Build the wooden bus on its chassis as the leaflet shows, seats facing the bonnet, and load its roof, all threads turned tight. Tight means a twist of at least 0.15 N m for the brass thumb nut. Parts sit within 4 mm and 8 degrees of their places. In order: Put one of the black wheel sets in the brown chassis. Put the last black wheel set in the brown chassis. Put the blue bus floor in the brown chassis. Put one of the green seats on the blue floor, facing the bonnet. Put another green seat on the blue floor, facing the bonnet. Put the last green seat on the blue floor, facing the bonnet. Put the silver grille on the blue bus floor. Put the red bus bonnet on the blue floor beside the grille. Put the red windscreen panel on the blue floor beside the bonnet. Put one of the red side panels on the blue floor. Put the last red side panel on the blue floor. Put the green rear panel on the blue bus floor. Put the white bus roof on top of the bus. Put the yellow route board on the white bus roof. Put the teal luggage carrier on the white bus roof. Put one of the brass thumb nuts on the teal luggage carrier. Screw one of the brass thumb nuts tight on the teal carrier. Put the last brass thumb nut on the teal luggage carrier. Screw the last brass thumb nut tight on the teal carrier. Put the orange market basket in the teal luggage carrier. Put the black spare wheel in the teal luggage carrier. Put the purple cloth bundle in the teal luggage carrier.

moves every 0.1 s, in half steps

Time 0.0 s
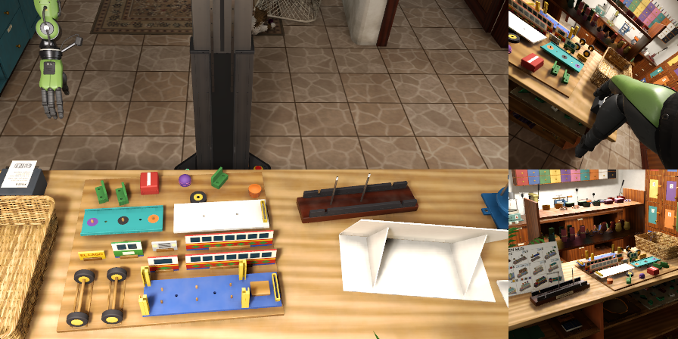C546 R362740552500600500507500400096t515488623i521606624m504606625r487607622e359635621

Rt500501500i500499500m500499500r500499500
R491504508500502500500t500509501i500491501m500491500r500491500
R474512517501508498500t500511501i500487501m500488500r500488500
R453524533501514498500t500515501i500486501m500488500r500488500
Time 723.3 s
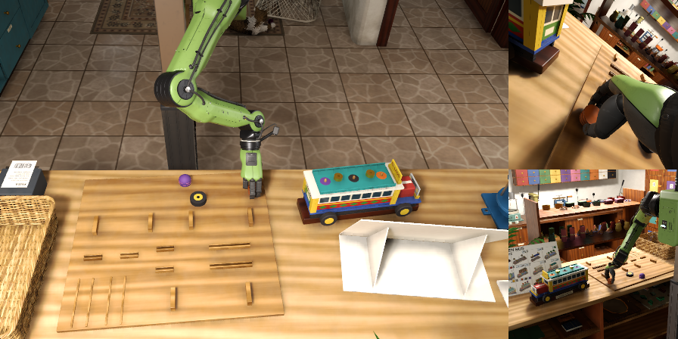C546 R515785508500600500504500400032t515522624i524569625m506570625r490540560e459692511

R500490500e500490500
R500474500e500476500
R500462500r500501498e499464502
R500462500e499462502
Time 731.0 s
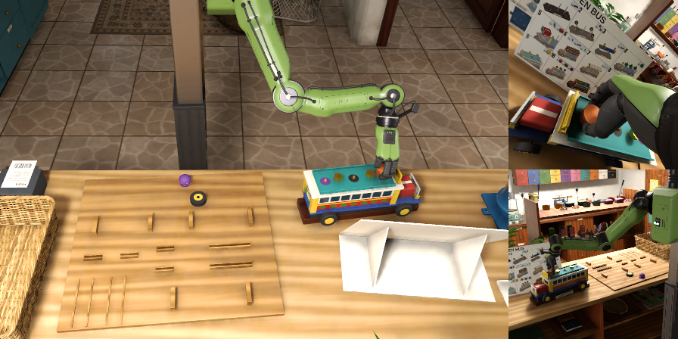C546 R610751501498600503498503400032t516522624i524569625m506569625r490543556e537710531

R500504500
hold
Rt499511498
hold
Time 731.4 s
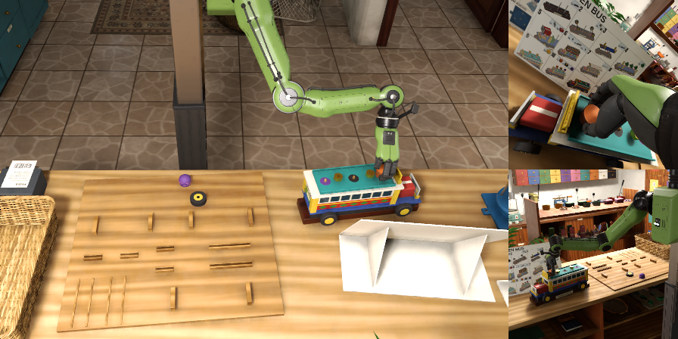C546 R610752501498600503498503400032t516522624i524569625m506569625r490543556e537710531

hold
Rt500507499i499497499m500497499
Rt501501500i500499500m500499500
Rt501499500i500501500m500501500
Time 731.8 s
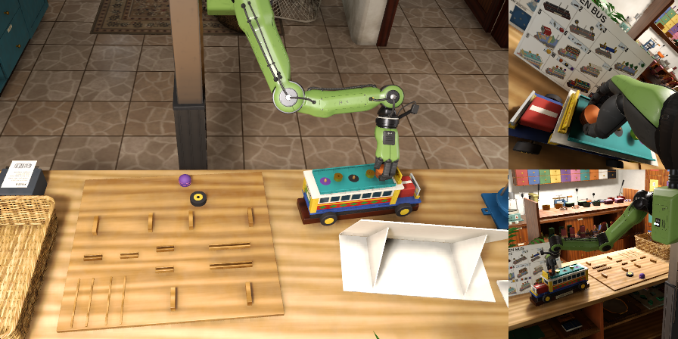C546 R610752501498600503498503400033t515522624i524569625m506570625r490543556e537710531

Rt501498500i500503500m500503500
Rt500497500i500504500m500504500
Rt500494500i500507500m500507500r500499501
Rt500495500i500506500r500499505
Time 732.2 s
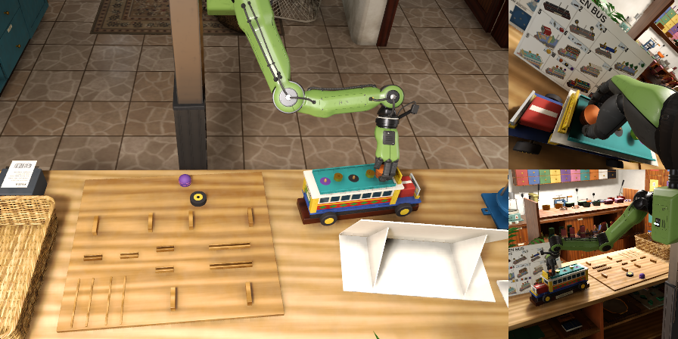C546 R610752501498600503498503400039t516519624i524573625m506573625r490543556e537710531

Rt500497500r500499505
Ri500502500r500499505
Rr500499505
R502498501r500499504
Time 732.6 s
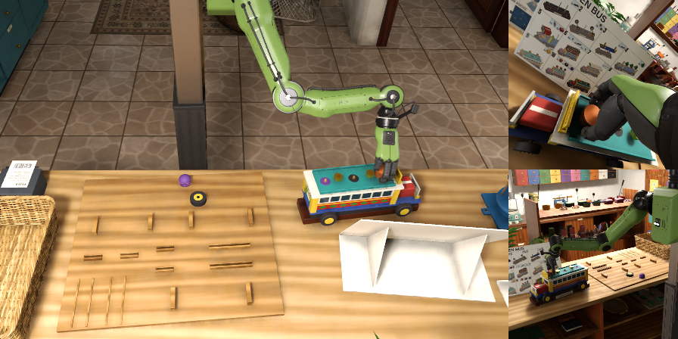C546 R610752501498600503498503400048t516515624i524578625m506578625r490541563e537710531

R502490501r500499503
R499472502497500500500t500494500i500507500m501507500
R496446502494498500500t500492500i500509500m501509500
R485436505489490501500i500507500
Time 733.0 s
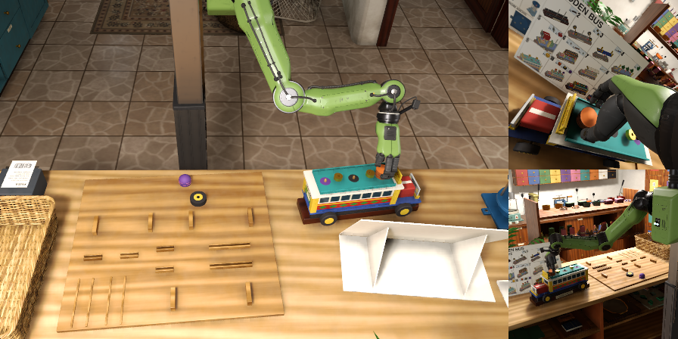C546 R610746501498600501498501400058t515511624i524584625m506583625r490540566e537709530

R465446509481476497500
R446472519476464495500
R430502529476458495500
R417520537479458497500
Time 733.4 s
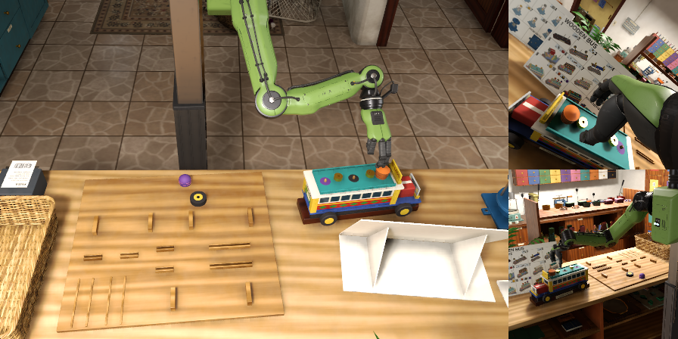C546 R599739504503599485521485403064t515507624i524586625m507587625r490540566e520708521

R412528543484458500500
R411524544489458504500
R408518539488456511500
R410512530487456518500
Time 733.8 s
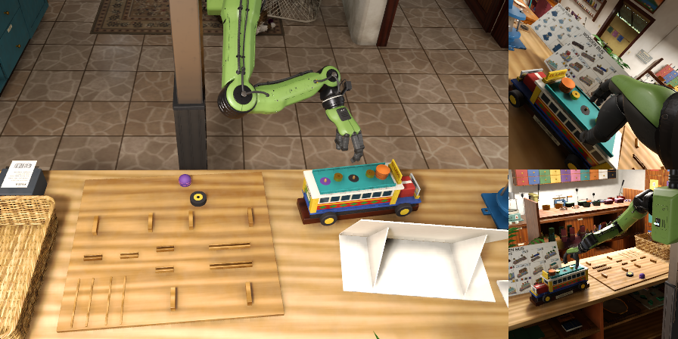C546 R580743511507597476550476417065t515507624i524586625m507587625r490540566e498695508

R413510520485458527500
R423508509482462532500
R432506499477466536500
R444502494477470536500
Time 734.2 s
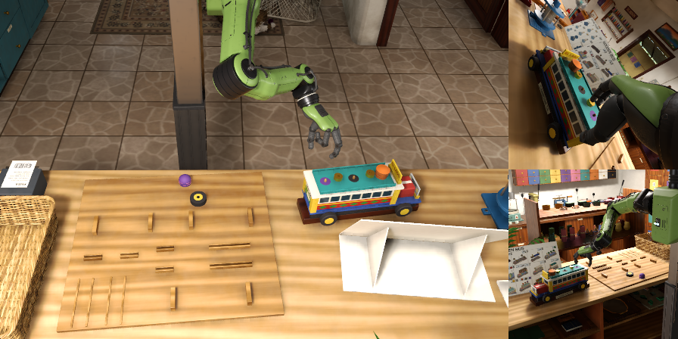C546 R563744513495593464576480439065t515507624i524586625m507587625r490540566e501668497

R460500494481478528500
R474498496486486519500
R486502498
R494502498497498503500
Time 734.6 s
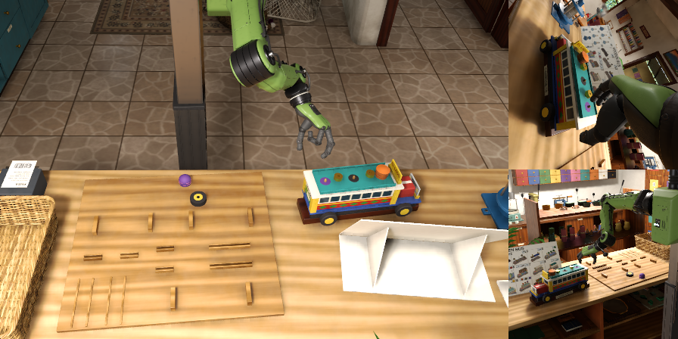C546 R556743512487587453586486450065t515507624i524586625m507587625r490540566e509660496

R498500499
hold
B498500499
B490500496
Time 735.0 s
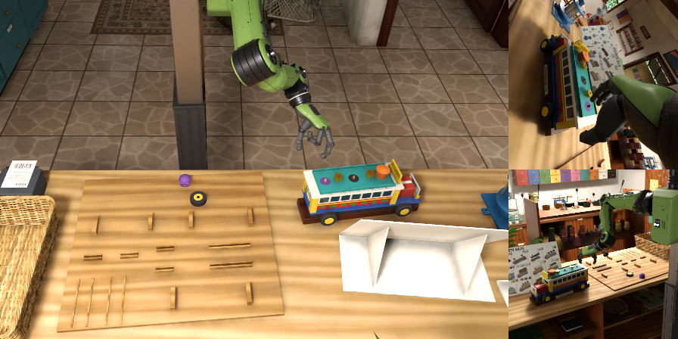C546 R556744511487587453586486451065t515507624i524586625m507587625r490540566e509660496

B478500492
B465500486
B454501481
B445501477
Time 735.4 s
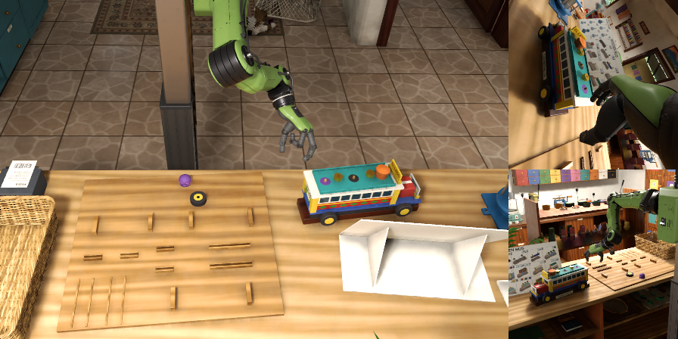C546 R539744508485587453584486447065t515507624i524586625m507587625r490540566e491660494

B439501476
B435502475
B435502474
B437502477
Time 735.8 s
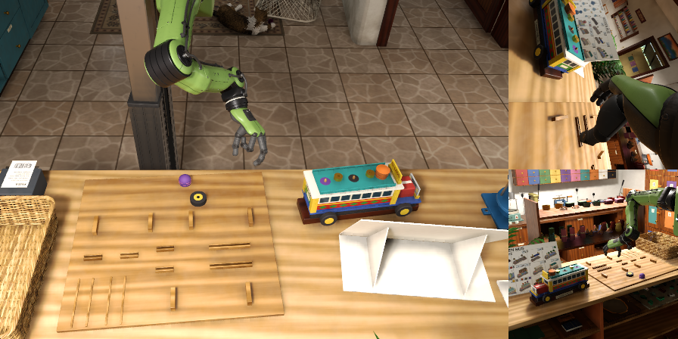C546 R508744503482587454580486442065t515507624i524586625m507587625r490540566e455660492

B443501480
B450501482
B461501485
B472501489
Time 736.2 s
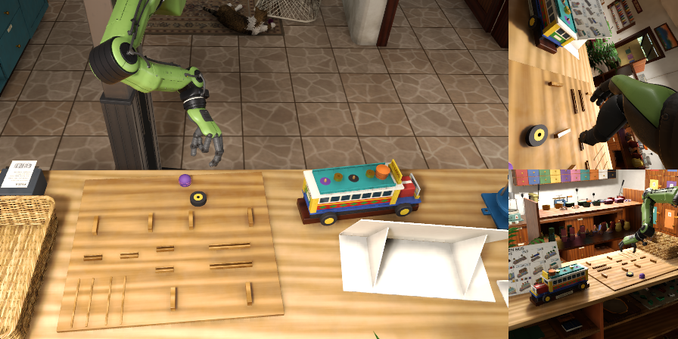C546 R474743500480587456576486437065t515507624i524586625m507587625r490540566e427660492

B486500496
hold
hold
hold
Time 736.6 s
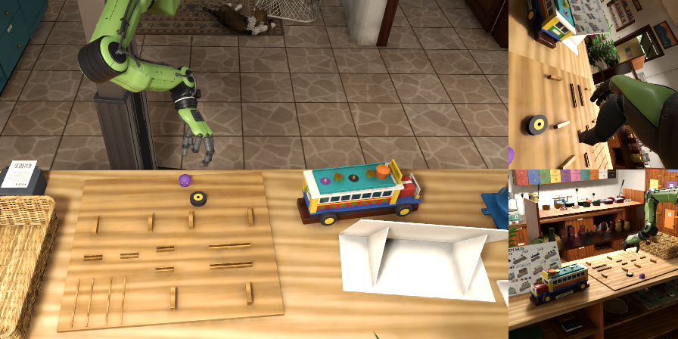C546 R471744500479587456576486436065t515507624i524586625m507587625r490540566e422660493

hold
hold
hold
hold
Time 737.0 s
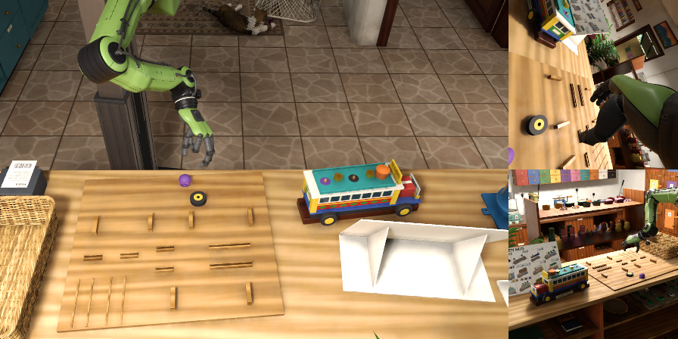C546 R470743500479587456576486436065t515507624i524586625m507587625r490540566e422660493

hold
hold
hold
R501514498506498500500
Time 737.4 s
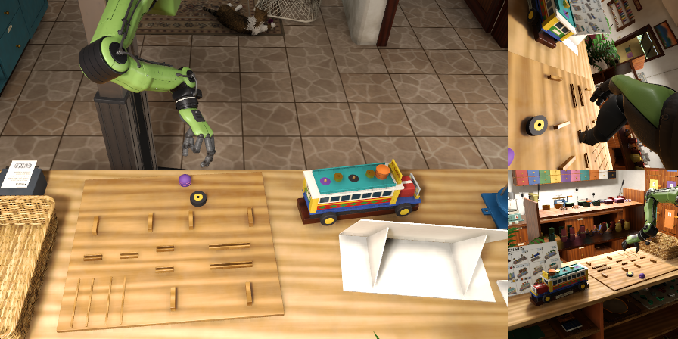C546 R471744500479587456576486436065t515507624i524586625m507587625r490540566e422660493

R505530497511496499500
R508550494517494499500
R509564492524492500500
R507572492528490498500
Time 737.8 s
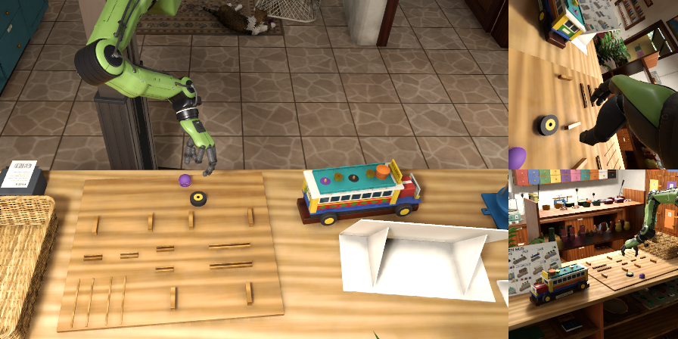C546 R472753499480592465579494438065t515507624i524586625m507587625r490540566e417663494

R505572494530488497500
R504570495529486494500
R503566497529486491500
R497562497529486491500
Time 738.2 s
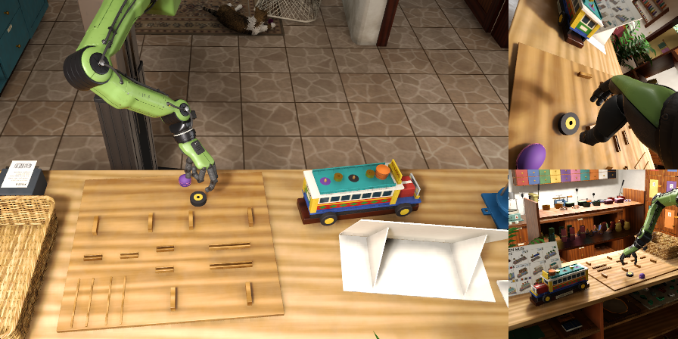C546 R473769498486598484584503446065t515507624i524586625m507587625r490540566e410669496

R493556499528486490500
R492542501522490490500
R493528502515492492500
hold
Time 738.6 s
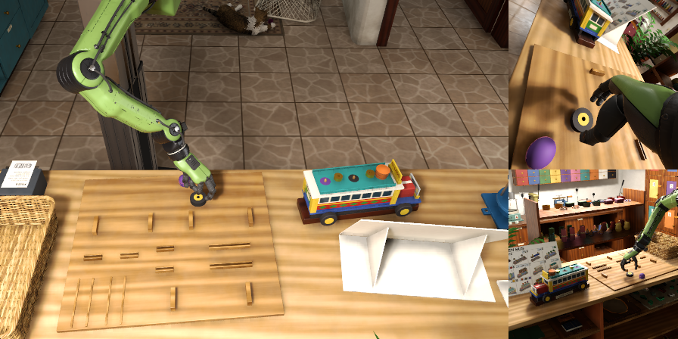C546 R471778499493600499588506454065t515507624i524586625m507587625r490540566e404674500

hold
R502500501
hold
R500502500501500498500
